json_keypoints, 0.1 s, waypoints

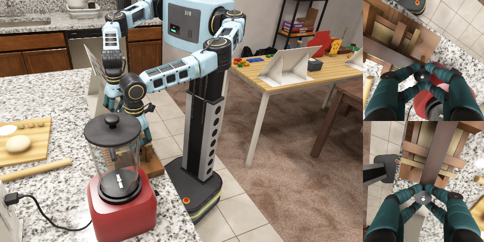R 531 45 159, -1 0 -100, 100 -6 -1, 3, tips 19 -9 130, 19 10 130, -19 10 130, -19 -11 130. L 613 265 159, -1 -1 -100, -12 99 -1, 7, tips 20 10 128, 19 -14 130, -19 -1 125, -19 6 127. Base. Camera 1022 826 729, -62 -55 -56, -69 73 5
{"right": {"points": [532.6, 45.8, 279.0, 519.6, 46.1, 159.1, 542.8, 44.8, 158.9], "thumb": [19.2, -9.5, 129.6], "index": [18.6, 9.9, 130.2], "middle": [-18.6, 9.9, 129.7], "ring": [-18.6, -10.5, 130.3]}, "left": {"points": [613.4, 266.4, 279.4, 611.1, 279.0, 159.3, 614.4, 252.0, 159.5], "thumb": [19.6, 9.8, 127.6], "index": [18.6, -13.6, 129.5], "middle": [-18.6, -0.7, 124.7], "ring": [-18.6, 6.1, 127.1]}, "base": [0.0, 0.0, 0.000]}

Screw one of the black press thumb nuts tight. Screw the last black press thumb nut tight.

{"right": {"points": [532.0, 46.7, 280.1, 520.6, 48.4, 160.2, 540.2, 44.5, 160.0], "thumb": [18.8, -0.7, 126.3], "index": [18.6, -5.9, 122.7], "middle": [-18.6, -4.7, 123.2], "ring": [-18.6, 5.5, 123.0]}, "left": {"points": [612.7, 266.7, 280.1, 610.6, 276.9, 160.2, 612.7, 257.0, 160.1], "thumb": [18.9, -8.5, 117.6], "index": [18.6, 21.6, 106.3], "middle": [-18.6, 18.7, 110.7], "ring": [-18.6, -20.4, 108.5]}, "base": [0.1, 0.1, 0.001]}
